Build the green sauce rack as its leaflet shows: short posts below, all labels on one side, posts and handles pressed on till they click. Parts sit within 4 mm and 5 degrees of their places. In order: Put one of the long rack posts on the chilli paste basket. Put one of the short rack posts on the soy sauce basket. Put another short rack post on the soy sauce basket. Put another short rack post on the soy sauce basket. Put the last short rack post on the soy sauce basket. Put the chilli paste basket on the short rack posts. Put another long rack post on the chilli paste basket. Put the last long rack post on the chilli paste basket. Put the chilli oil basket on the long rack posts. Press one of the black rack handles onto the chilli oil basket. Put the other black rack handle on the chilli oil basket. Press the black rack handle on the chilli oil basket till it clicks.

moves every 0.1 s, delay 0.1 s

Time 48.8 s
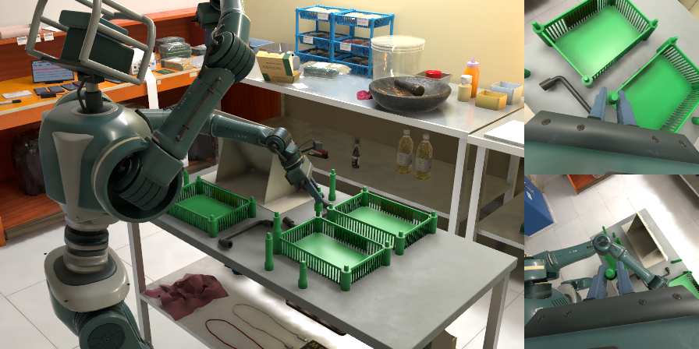C524 R466578647473582551588500547018e482566553 L540693645556582491482501402018e439638674

L500506500
L500506500
L500506500
L500506500
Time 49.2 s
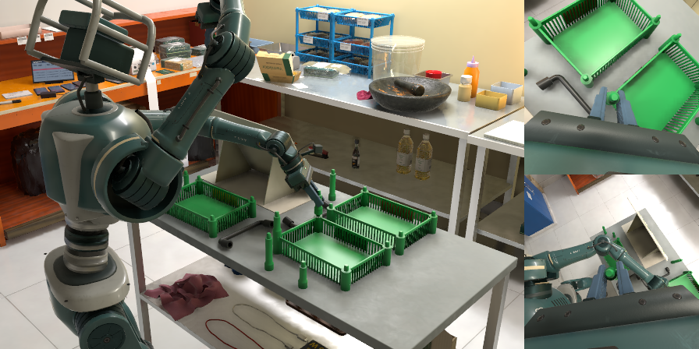C524 R466578647473582551588500547018e482566553 L540696645556582491482501402018e439639674

L500505500
L500505500
L500507500
L500509500
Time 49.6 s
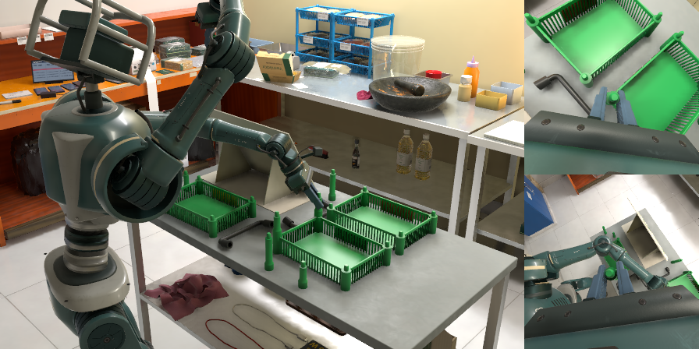C524 R465578647473582551588500547018e482566553 L540697645557582491482501402018e439640673

L500511501
L500514501
L500516501
L501501501
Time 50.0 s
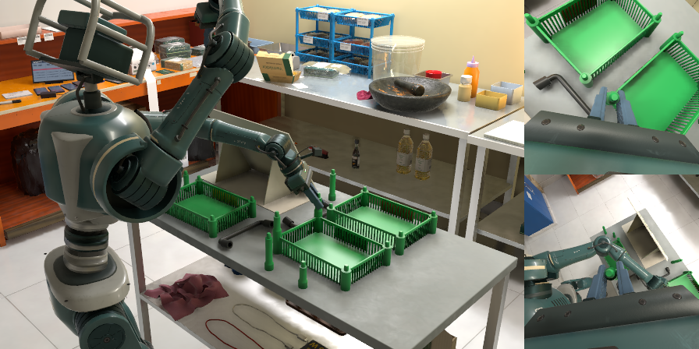C524 R465578647473582551588500547018e482566553 L540697645557582490482501402018e439641673

hold
hold
hold
hold
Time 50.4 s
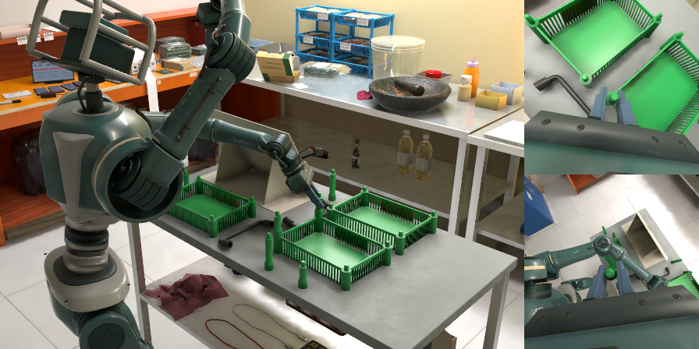C524 R466578647473582551588500547018e482566553 L540697645557582491482501402018e439640673

hold
L499501500500500501519
hold
hold
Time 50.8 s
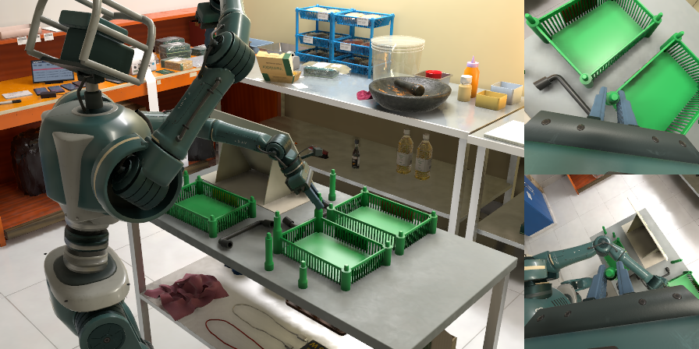C524 R466578647473582551588500547018e482566553 L540698645556582491482501402028e439640673

hold
hold
hold
L500496500
L500484500
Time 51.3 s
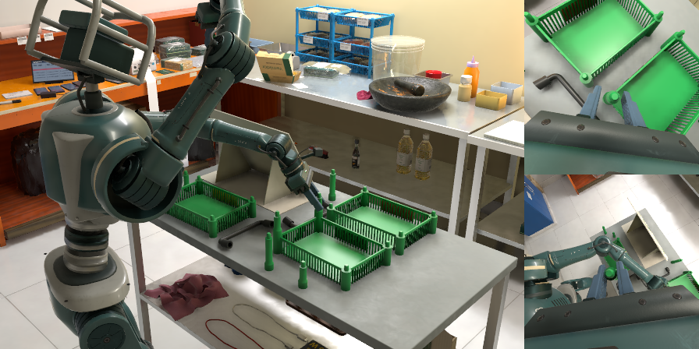C524 R466578647473582551588500547018e482566553 L540697645556582491482501402037e439640673

L500470500
L499456500
L492455503500500502500
L476471513501500504500
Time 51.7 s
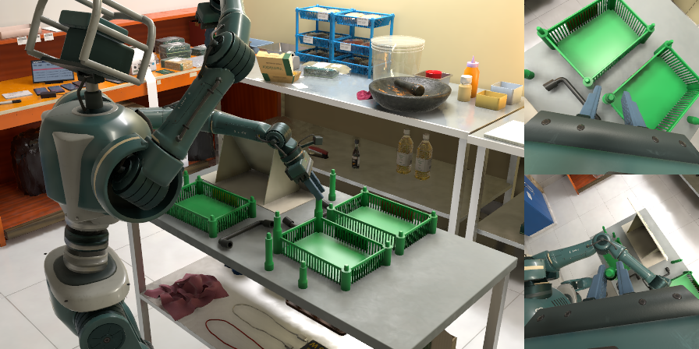C524 R466578647473582551588500547018e482566553 L539681645556583491482501402037e438632677

L460489523501500506500
L453498527501500507500
L451500528501500507500
L450502527501500508500
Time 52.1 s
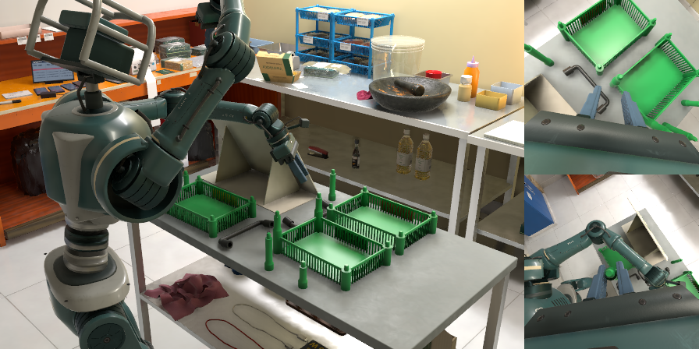C524 R466578647473582551588500547018e482566553 L521678656548587492483501401037e425629689

L450502527501500508500
L451502528501501508500
L451502529501501508500e462492518
L452502529501500508500
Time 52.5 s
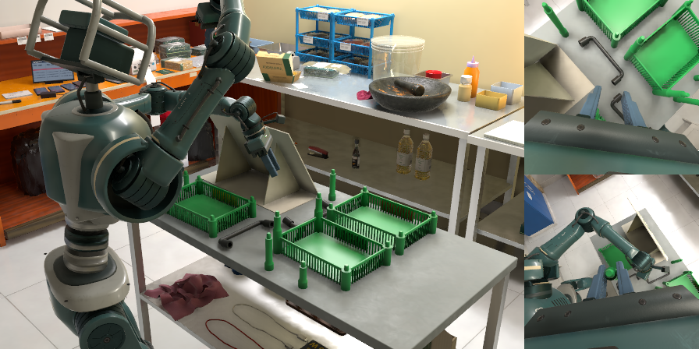C524 R466578647473582551588500547018e482566553 L500678667538592493482500402037e408627698

L452502530501500507500
L453502532502500507500
L453502533502500508500
L455501533501500508500
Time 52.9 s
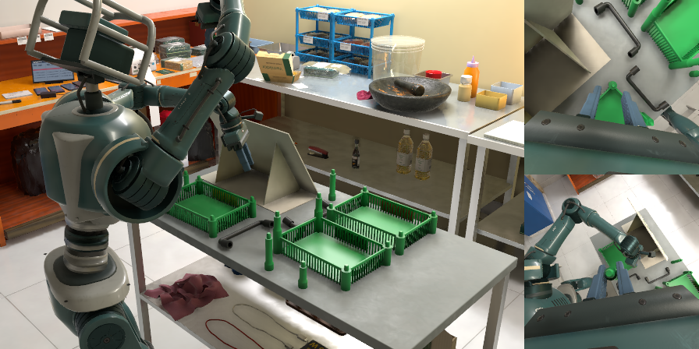C524 R466578647473582551588500547018e481566553 L482678679530595495483501402037e391625702

L456501534501500508500
L457501536501500508500
L457501537501500508500
L458501537501500507500
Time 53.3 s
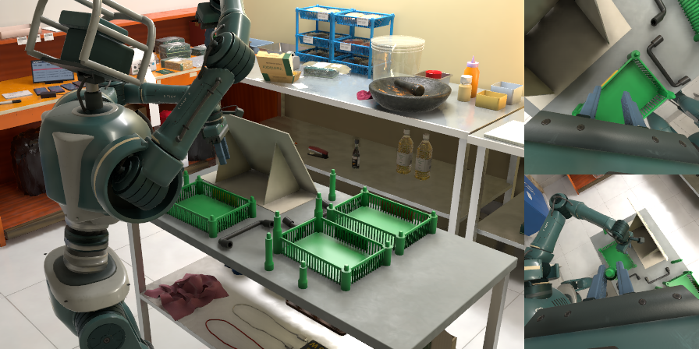C524 R466578647473582551588500547018e481566553 L463679693519598497483500402037e376624703

L459501538502500507500
L459500539502500508500
L460502538501500508500e478496497
L461508537501500507500e480496497
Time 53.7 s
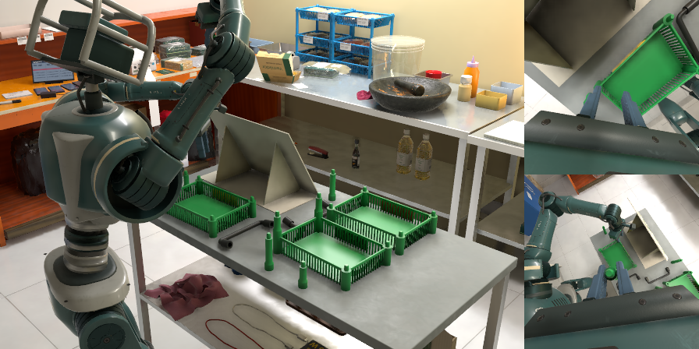C524 R466578647473582551588500547018e482566553 L445679709509600498482500402037e364623702

L464517534502500506500
L474530525502500505500
L483538516
L493533508500500502500
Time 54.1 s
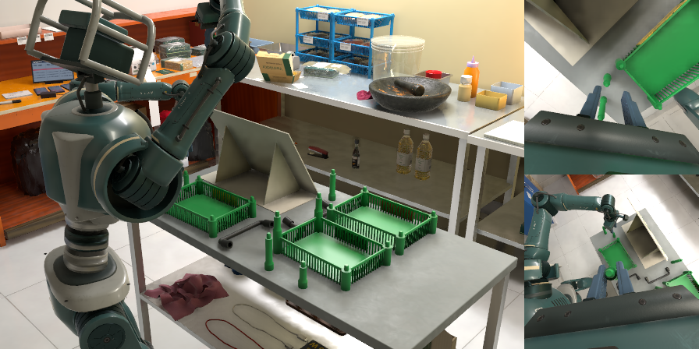C524 R466578647473582551588500547018e482566553 L431690722500600500482500402037e360624700

L498523503
L501514500
L500508499
hold
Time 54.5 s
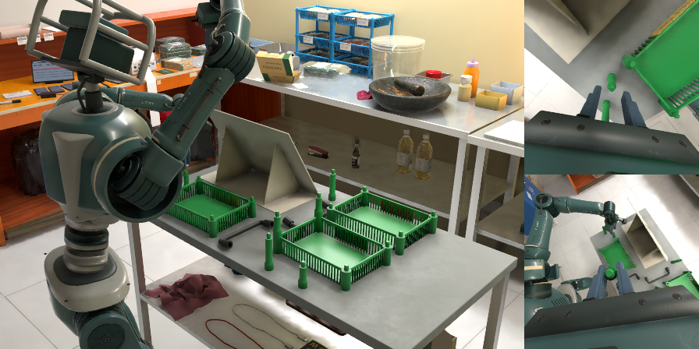C524 R466578647473582551588500547018e482566553 L430697723499600499482499402037e361626701

hold
L500509500501499500500
L500518500
L500523500
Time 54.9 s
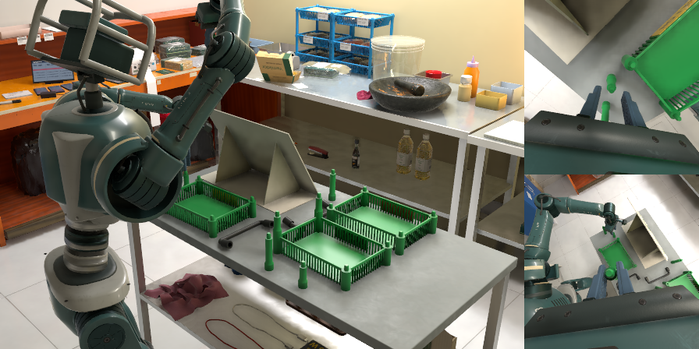C524 R466578647473582551588500547018e482566553 L430701723499600500483500401037e361627701

L500523500
L500522499
L500518499
L500511500
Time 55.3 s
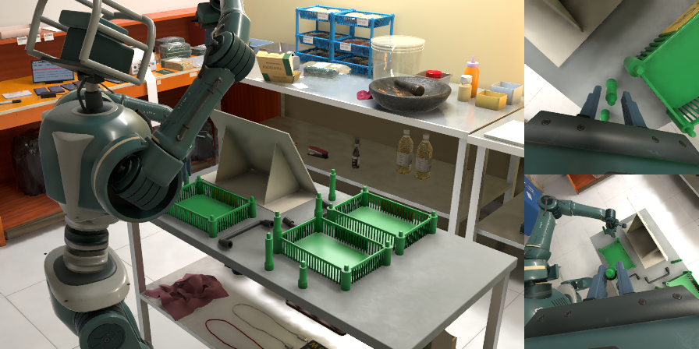C524 R466578647473582551588500547018e482566553 L430709722499600500483500401037e364629701

hold
hold
L500500500501500500463
hold
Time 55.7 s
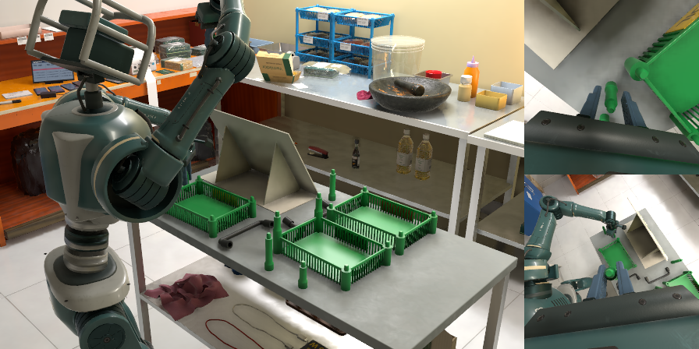C524 R466578647473582551588500547018e482566553 L430711722499600501483500401037e364629701

hold
hold
hold
hold
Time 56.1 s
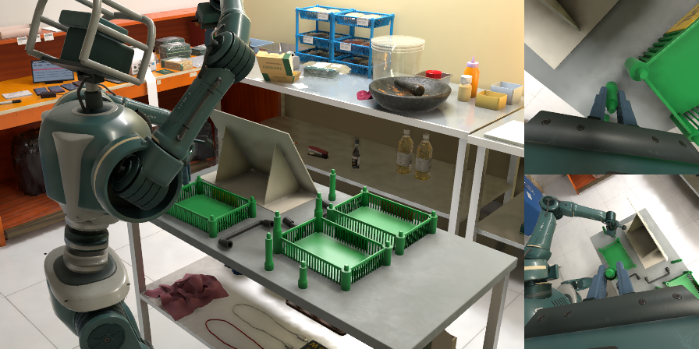C524 R466578647473582551588500547018e482566553 L430711722499600501483501401018e364629701

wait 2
L499488499
L498477497
L494469489
L490466480
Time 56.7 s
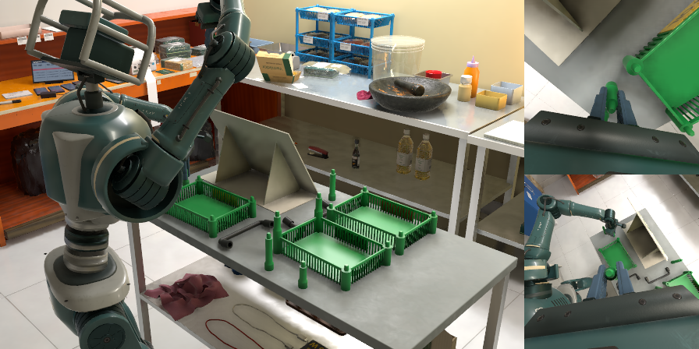C524 R466578647473582551588500547018e482566553 L429703720500600501483501401018e360627700

L486464473
L484465470
L483466468
L484470469499500501500
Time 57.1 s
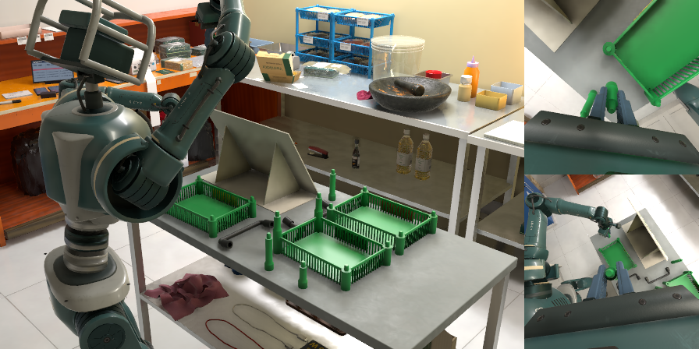C524 R466578647473582551588500547018e482566553 L423688708500600502483502401018e349623697

L487481475
L491494482
L495500491
hold
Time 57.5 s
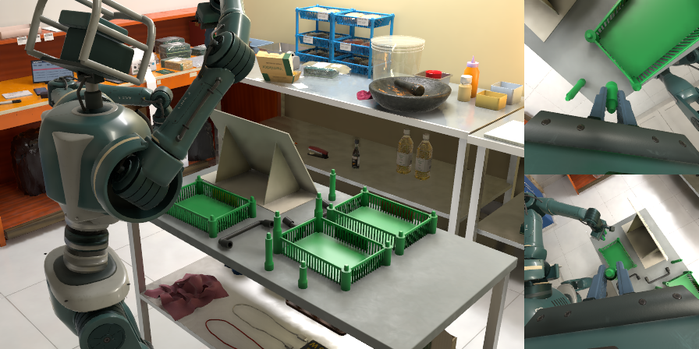C524 R466578647473582551588500547018e482566553 L419683700499600501483501401018e345622695

hold
hold
B500499496
B501496483
B502491465
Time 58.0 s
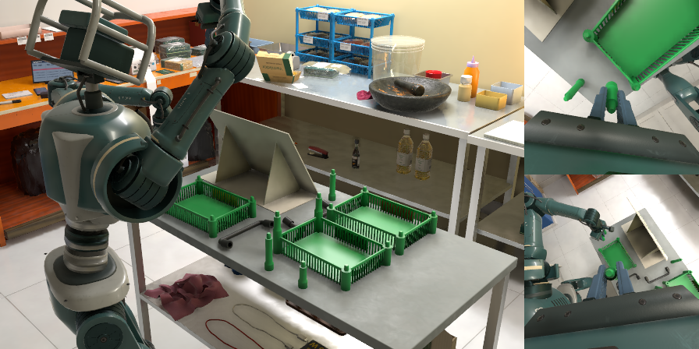C524 R467578646474582551589500545018e482566551 L421684700499600501481501402018e347622695

B503486449
B504483440
L501500499 B504482435
B504484437
